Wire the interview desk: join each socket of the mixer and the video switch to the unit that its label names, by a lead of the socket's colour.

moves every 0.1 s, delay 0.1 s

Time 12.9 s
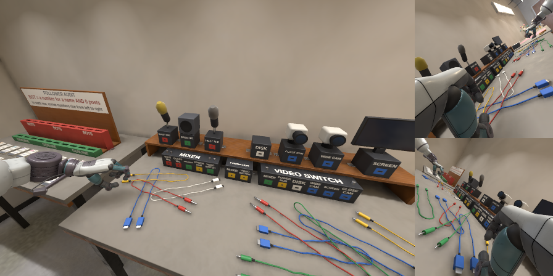C527 R652612287472587541450450570014t524534633i526582635m509554593e657543147 L409612359547587518420550468014t524466633i526418636m508446593e328541245 E517527

hold
hold
hold
E497503
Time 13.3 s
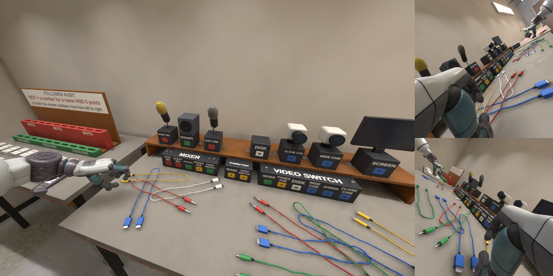C527 R652612287471587541450450570014t524534633i526582635m509554593e657543147 L409612360547587518420550468014t524466633i526418636m508446593e327541246 E517527

E481520
E457545
E436567
E433570
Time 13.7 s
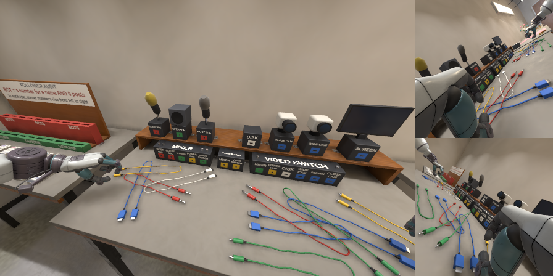C532 R646610300468587538444450566014t524534633i526582635m509554593e663541161 L398610352545587522423550461014t524466633i526418636m508446593e326538231 E512533

E451551
hold
hold
hold
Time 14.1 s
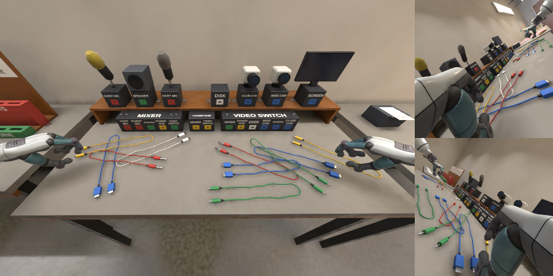C544 R629605329461587531432450554014t524534633i526582635m509554593e673536196 L375605331540587530432550447014t524466633i526418636m508446593e329534199 E501544

hold
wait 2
R487494506498493498500t500502500i500499501
R473487514497486495500t500502499i500499500
R460480521496480492500t501507498i501494498m500500498
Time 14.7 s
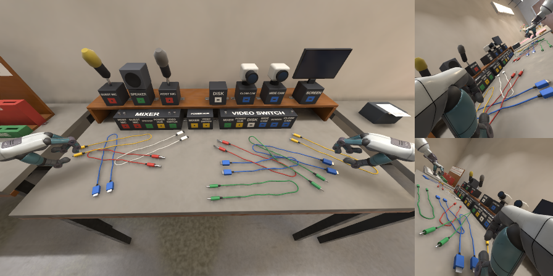C545 R627604331461587529430451551014t524534633i526582635m509554593e674536200 L374605330539587531432550446014t524466633i526418636m508446593e329534197 E500545

R455478524495477491500t500499500i500499500m500500501
R451477525495476490500t500504499i501495499m500500499
R450480525496475490500t499497501i499501501m500500501
R449485525497474489500t500501500i500498500
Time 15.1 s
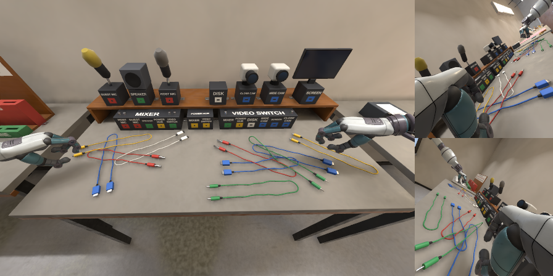C545 R610596339465593513412463530009t525537633i526579635m509554592e674538221 L374605330539587531432550446014t524466633i526418636m508446593e329534197 E500545

R448490525498473488500t499498501i499502501e482501578
R447497525500473488500e476499579
R447502525501474488500e471496577
R448509524501474489500i500501500e466499574
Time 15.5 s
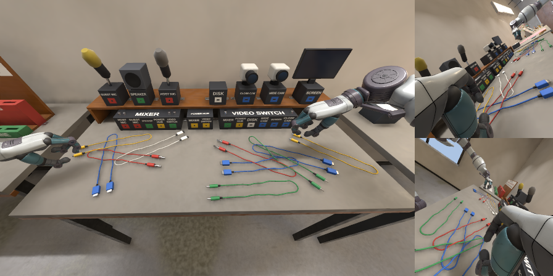C545 R590592349478598500402478496010t524537633i526579635m509554593e667539251 L374605330539587531432550446014t524466633i526418636m508446593e329534197 E500545

R449512524502474489500e462499570
R451516523504475490500e459500565
R456519520504478490500e461500555
R470522513503485493500e472503536
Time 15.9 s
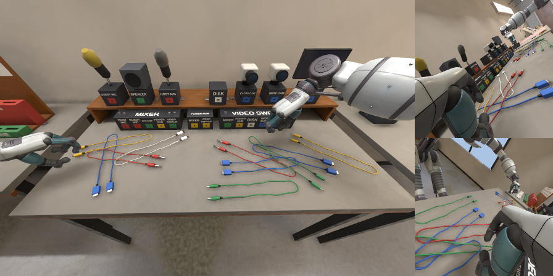C545 R570597358494600498408493461011t524536633i526580635m509554593e652539280 L374605330539587531432550446014t524466633i526418636m508446593e329534197 E500545

R485523506502493497500e485508518
R497516502e497506503
hold
R501501500500500500500
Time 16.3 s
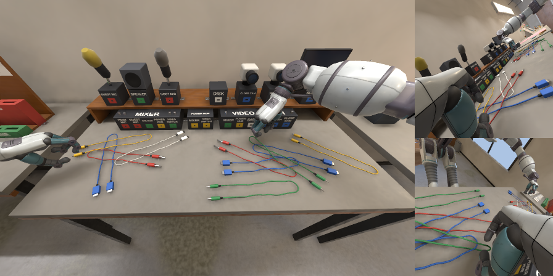C545 R562605362500600500414500448011t524536633i526580635m509554593e644541290 L374605330539587531432550446014t524466633i526418636m508446593e329534197 E500545

R500500499
hold
R499503496
R495508491
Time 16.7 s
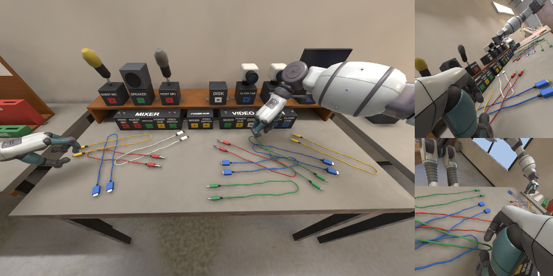C545 R562605362500600500414500448011t524536633i526580635m509554593e645541290 L374605330539587531432550446014t524466633i526418636m508446593e329534197 E500545

R492514487
R492516488
R495516493
R497515497
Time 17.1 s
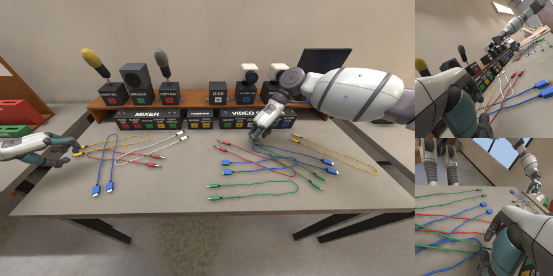C545 R560610358500600500414500448011t524536633i526580635m509554593e645543288 L374605330539587531432550446014t524466633i526418636m508446593e329534197 E500545

R499512499
hold
hold
hold
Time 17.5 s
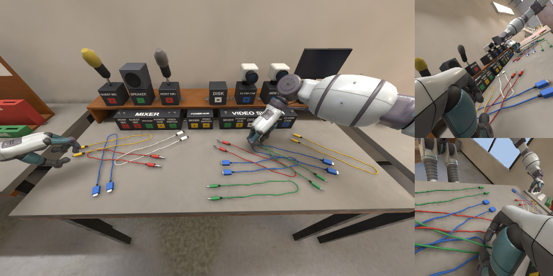C545 R559615357500600500414500448011t524536633i526580635m509554593e645545288 L374605330539587531432550446014t524466633i526418636m508446593e329534197 E500545

R500500500t500504500i500497500
Rt500505500i500495500e500497500
hold
Rt501503500i501495500
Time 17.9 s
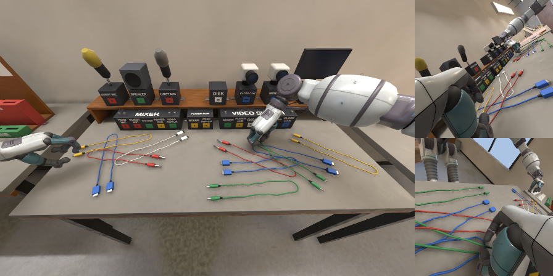C545 R559615357500600500414500448008t524538633i526578635m509554593e645545288 L374605330539587531432550446014t524466633i526418636m508446593e329534197 E500545

Ri501495500
Rt500502500i500495500
Rt500503500i500495500
Rt500504500i501495500
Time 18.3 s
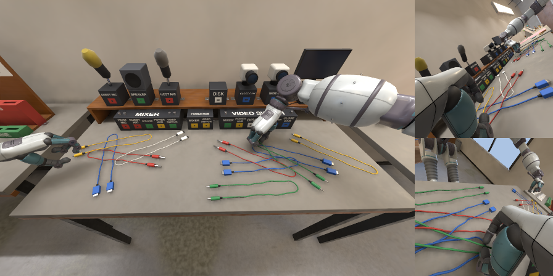C545 R559615357500600500414500448000t524542633i527571635m509554593e645545288 L374605330539587531432550446014t524466633i526418636m508446593e329534197 E500545

Rt500504500i501495500
Rt500504500i501495500
Rt500505500i501495499
Rt500505499i501495498
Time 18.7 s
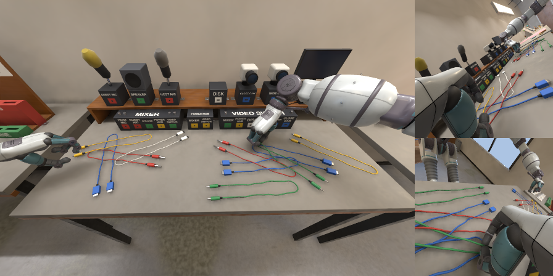C545 R559615357500600500414500448000t524545634i528566636m509554593e645545288 L374605330539587531432550446014t524466633i526418636m508446593e329534197 E500545

Rt500504498
Rt501511493i502489493m500500497
Rt502518489i503482488m500499496
Rt503520488i503481487
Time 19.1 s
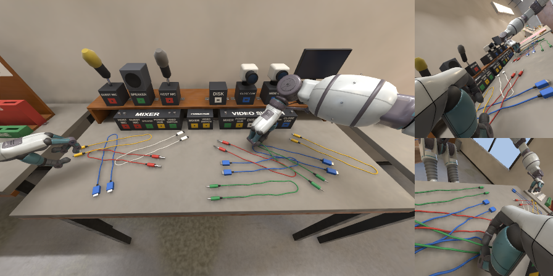C545 R559615357500600500414500448000t524547634i529565636m509554593e645545288 L374605330539587531432550446014t524466633i526418636m508446593e329534197 E500545

R500499500t502519489i501483488m500500496
R502488498500502500500i503483488m500500496
R504474496500505500500m500500496
R507461493500507500500t504519489m500500496e512483487
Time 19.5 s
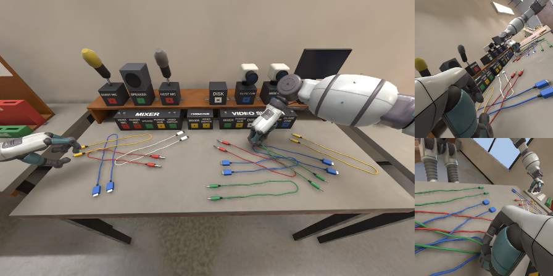C545 R559614357500600500414500449000t524549632i528562634m509554587e646545288 L374605330539587531432550446014t524466633i526418636m508446593e329534197 E500545

R508456491500508500500m500500496e513481485
R507454491500508500500m500500496e514482482
R507454492500508500500m500500497e513484482
R507456493500508500500m500501497e511485484
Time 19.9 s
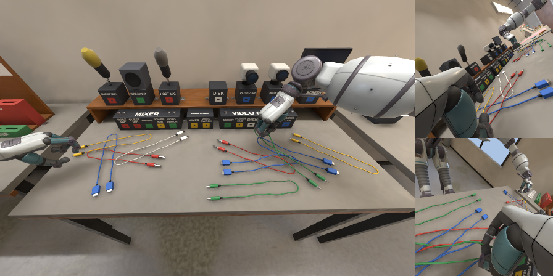C545 R562596354500600500409500458000t524549632i528562634m509554582e651537282 L374605330539587531432550446014t524466633i526418636m508446593e329534197 E500545

R508456493499508500500e510486485
R507454493499508500500m500502499e508486487
R507455492499508500500m500501499e507486488
R505454493500507500500e507484487
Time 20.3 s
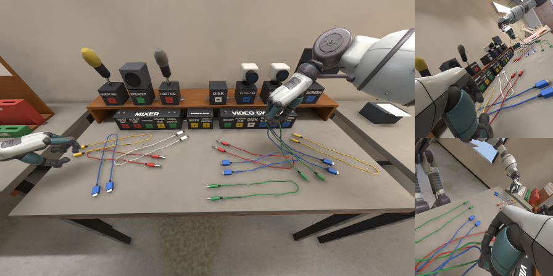C545 R565578351500600500405500469000t524549632i528562634m509555579e655531275 L374605329539587531432550446014t524466633i526418636m508446593e329534197 E500545

R505455493500506500500e505486491
R505454493500505500500e503485492
R505456493499505500500e502487494
R505454493499505500500e501485495
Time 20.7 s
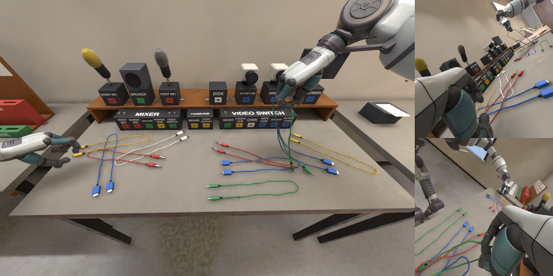C545 R567560348500600501403500478000t524549632i528562634m509556578e657526271 L374605330539587531432550446014t524466633i526418636m508446593e329534197 E500545

R505454494500505500500e501486495
R505454493500505500500e501484494
R504455493500505500500
R504455493499505500500
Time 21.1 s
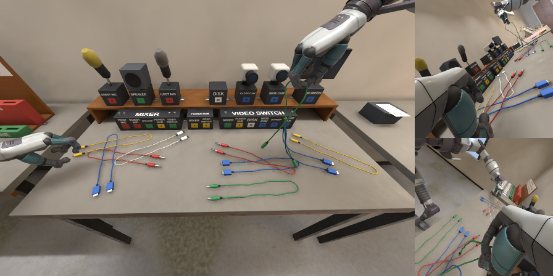C545 R569542345500600500401500485000t524549632i528562634m509556578e658520269 L374605330539587531432550446014t524466633i526418636m508446593e329534197 E500545

R504455494500506500500
R505454494500506500500e498483497
R505454493500505500500e497482498
R504458493500504500500e497485499
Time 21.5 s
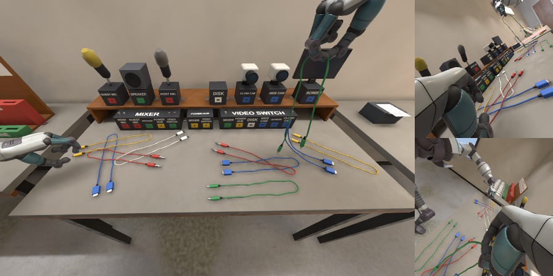C545 R571524342500600500400500493000t524549632i528562634m509556578e657514268 L374605330539587531432550446014t524466633i526418636m508446593e329534197 E500545

R503465495500504500500e497488500
R502477497e498492500
Re499496500
hold
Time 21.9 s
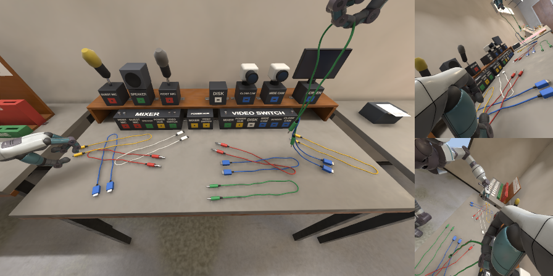C545 R572509340500600501400500498000t524549632i528562634m509556578e656509268 L374605330539587531432550446014t524466633i526418636m508446593e329534197 E500545

hold
hold
hold
hold
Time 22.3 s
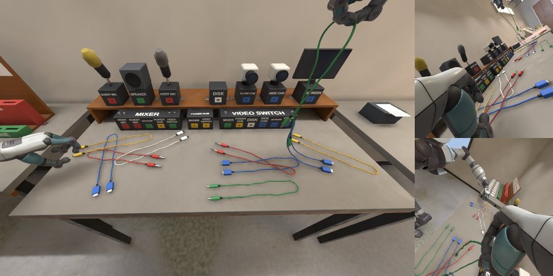C545 R572509340500600500400500498000t524549632i528562634m509556578e656509268 L374605330539587531432550446014t524466633i526418636m508446593e329534197 E500545

hold
hold
hold
hold
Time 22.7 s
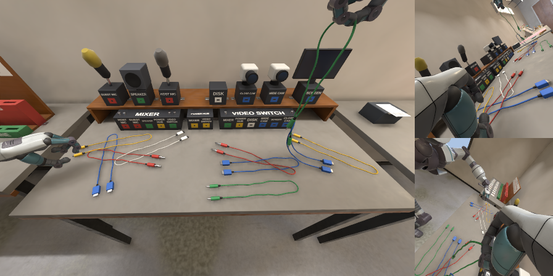C545 R572509340500600500400500498000t524549632i528562634m509556578e656509268 L374605330539587531432550446014t524466633i526418636m508446593e329534197 E500545

hold
hold
hold
hold
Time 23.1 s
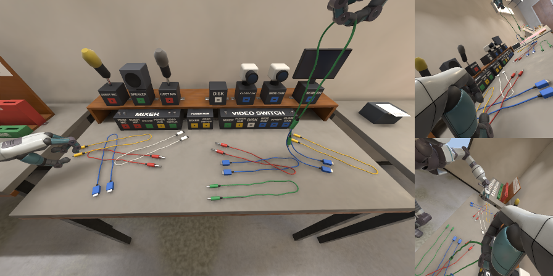C545 R572509340500600500400500498000t524549632i528562634m509556578e656509268 L374605330539587531432550446014t524466633i526418636m508446593e329534197 E500545

hold
hold
hold
hold
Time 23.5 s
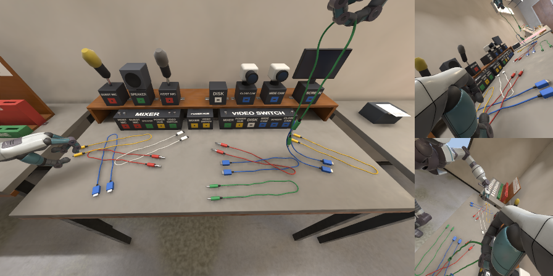C545 R572509340500600500400500498000t524549632i528562634m509556578e656509268 L374605330539587531432550446014t524466633i526418636m508446593e329534197 E500545

hold
hold
hold
hold
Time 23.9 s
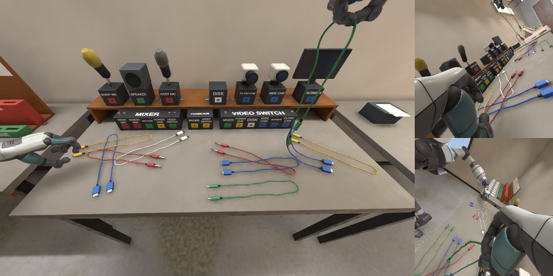C545 R572509340500600500400500498000t524549632i528562634m509556578e656509268 L374605330539587531432550446014t524466633i526418636m508446593e329534197 E500545

hold
hold
hold
hold
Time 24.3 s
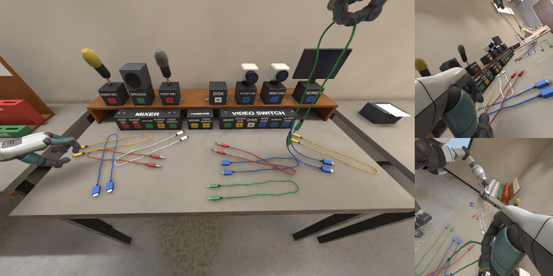C545 R572509340500600500400500498000t524549632i528562634m509556578e656509268 L374605330539587531432550446014t524466633i526418636m508446593e329534197 E500545

hold
R493497498
R486494496
R481492495
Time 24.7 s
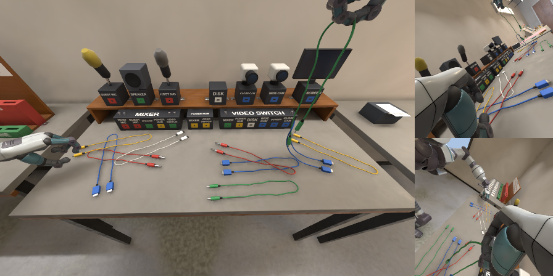C545 R571508340500600500400500498000t524549632i528562634m509556578e656509268 L374605330539587531432550446014t524466633i526418636m508446593e329534197 E500545

R479489495
R471480495
R467475494e484489520
R485498495
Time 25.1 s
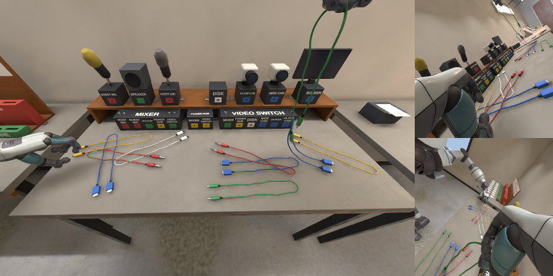C545 R561502338500600500400500498000t524549632i528562634m509556578e652506272 L374605330539587531432550446014t524466633i526418636m508446593e329534197 E500545

R506522496
R493504496
R468471494e481480518
R471481494500500500500e487485512
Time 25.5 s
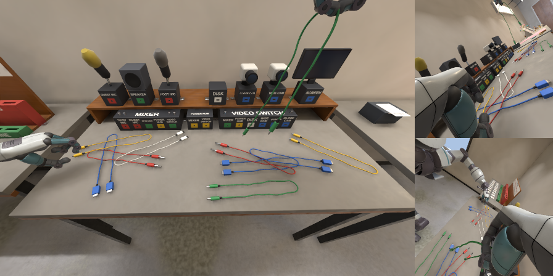C545 R556503336499600500400499498000t524549632i528562634m509556578e651508274 L374605330539587531432550446014t524466633i526418636m508446593e328534197 E500545

R493514495e506506494
R489503496e498499502
R470472495e479479518
R475482494e486487513
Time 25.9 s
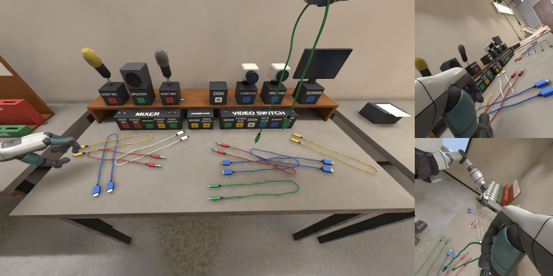C545 R549499334500600500400500498000t524549632i528562634m509556578e648504276 L374604330539587531432550446014t524466633i526418636m508446593e328534197 E500545

R497516495e508509494
R505517497e509510493
R497494499e495495504
R490485500e490489508
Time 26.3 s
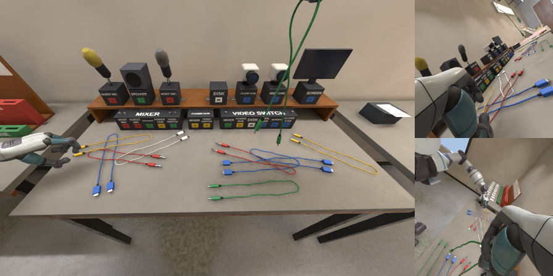C545 R545499332500600500400500498000t524549632i528562634m509556578e647502278 L374605330539587531433550446014t524466633i526418636m508446593e329534197 E500545

R491492500
hold
hold
hold
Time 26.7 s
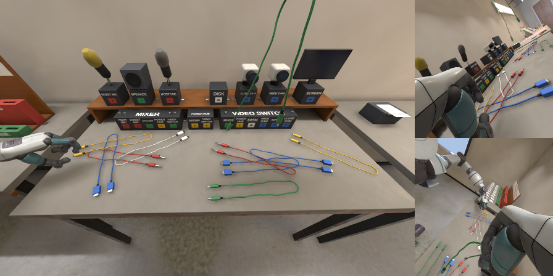C545 R543496332500600500400500498000t524549632i528562634m509556578e645500280 L374605330539587531433550446014t524466633i526418636m508446593e330534197 E500545

hold
hold
R499500500
hold
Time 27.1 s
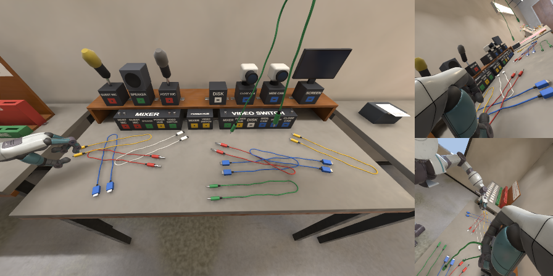C545 R543497332500600500400500498000t524549632i528562634m509556578e645500280 L374605330539587531432550446014t524466633i526418636m508446593e329534197 E500545

hold
hold
hold
R500500500
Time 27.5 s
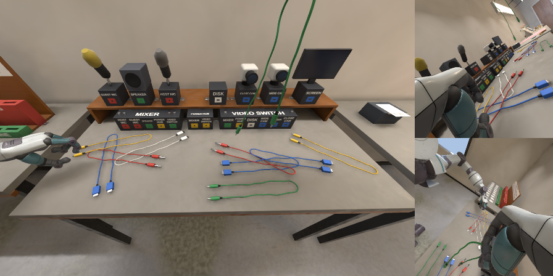C545 R543497332500600500400500498000t524549632i528562634m509556578e645500280 L374605330539587531432550446014t524466633i526418636m508446593e329534197 E500545

hold
hold
hold
hold
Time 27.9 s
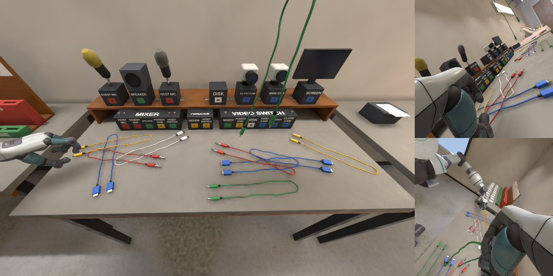C545 R543497332500600500400500498000t524549632i528562634m509556578e645500280 L374605330539587531432550446014t524466633i526418636m508446593e329534197 E500545

hold
hold
hold
hold
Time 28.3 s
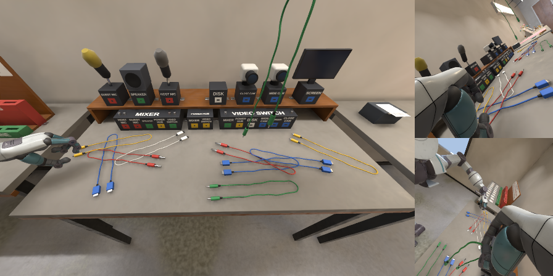C545 R543497332500600500400500498000t524549632i528562634m509556578e645500280 L374605330539587531432550446014t524466633i526418636m508446593e329534197 E500545

hold
hold
hold
hold
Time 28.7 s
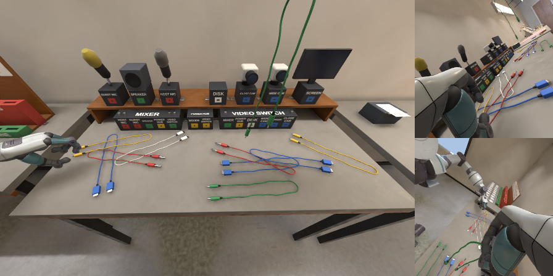C545 R543497332500600500400500498000t524549632i528562634m509556578e645500280 L374605330539587531432550446014t524466633i526418636m508446593e329534197 E500545

hold
hold
hold
hold
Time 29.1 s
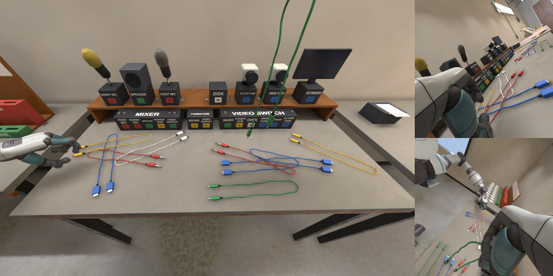C545 R543497332500600500400500498000t524549632i528562634m509556578e645500280 L374605330539587531432550446014t524466633i526418636m508446593e329534197 E500545

hold
hold
hold
hold
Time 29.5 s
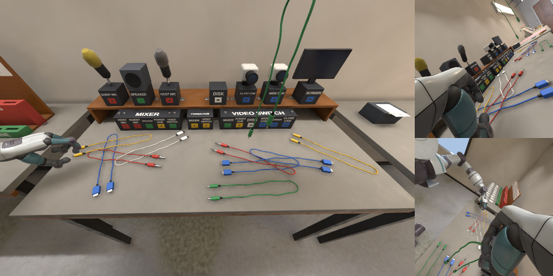C545 R543497332500600500400500498000t524549632i528562634m509556578e645500280 L374605330539587531432550446014t524466633i526418636m508446593e329534197 E500545

hold
hold
hold
hold
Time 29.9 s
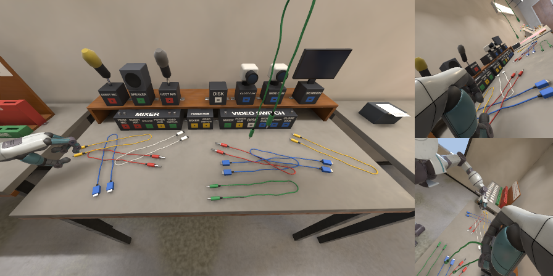C545 R543497332500600500400500498000t524549632i528562634m509556578e645500280 L374605330539587531432550446014t524466633i526418636m508446593e329534197 E500545

hold
hold
hold
hold
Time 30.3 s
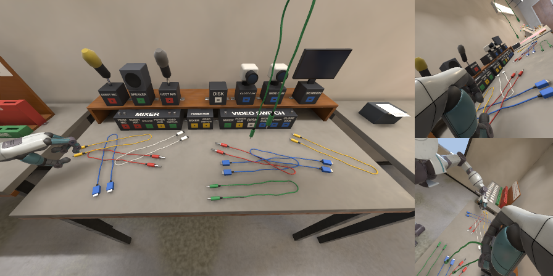C545 R543497332500600500400500498000t524549632i528562634m509556578e645500280 L374605330539587531432550446014t524466633i526418636m508446593e329534197 E500545

hold
hold
hold
R489508494
R478517488
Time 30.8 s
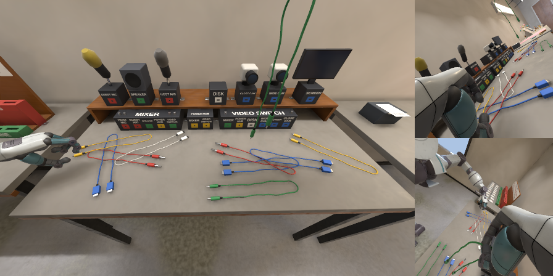C545 R543497332500600500400500498000t524549632i528562634m509556578e645500280 L374605330539587531432550446014t524466633i526418636m508446593e329534197 E500545

R469524484
R467524483e497501504
R467525483e495499505
R467524482e495500506
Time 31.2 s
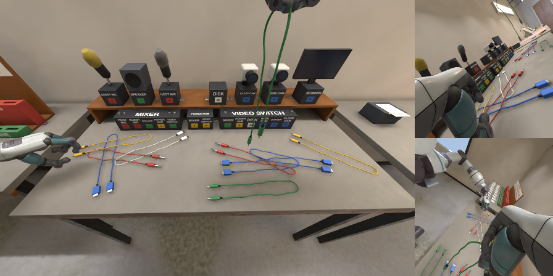C545 R532505327500600500400500498000t524549632i528562634m509556578e644501282 L374605330539587531432550446014t524466633i526418636m508446593e329534197 E500545

R467525482e494501508
R468526483
R469526486
R471526489
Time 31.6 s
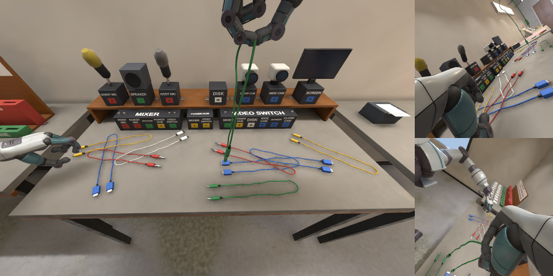C545 R519515320501600500400501498000t524549632i528562634m509556578e641501285 L374605330539587531432550446014t524466633i526418636m508446593e329534197 E500545

R474527492e492502510
R477527494
R479526496
R479526497
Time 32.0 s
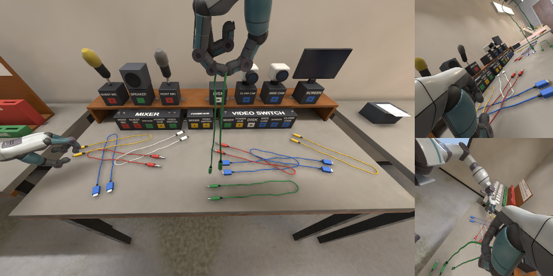C545 R508526316501600500400501498000t524549632i528562634m509556578e638502289 L374605330539587531432550446014t524466633i526418636m508446593e329534197 E500545

R479527497
R478527497e489503512
R478527497e488502512
R478526496e488502512
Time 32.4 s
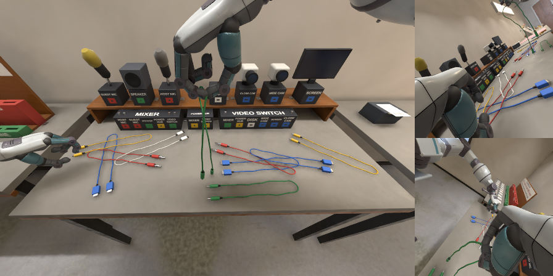C545 R500536315500600500400500498000t524549632i528562634m509556578e633504295 L374605330539587531432550446014t524466633i526418636m508446593e329534197 E500545

R477527495e486504514
R477527495e485504514
R476528495e483504515
R476528495e481506516
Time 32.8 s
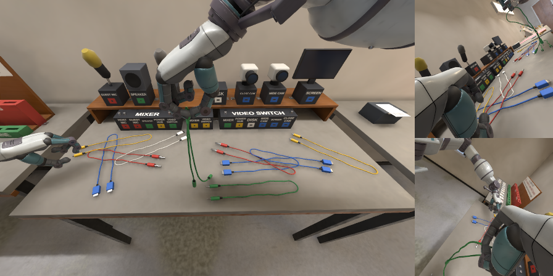C545 R490547313500600500400500498000t524549632i528562634m509556578e627505301 L374605330539587531432550446014t524466633i526418636m508446593e329534197 E500545

R474529495e479505517
R473531494e478505517
R472532494e477504517
R472532494
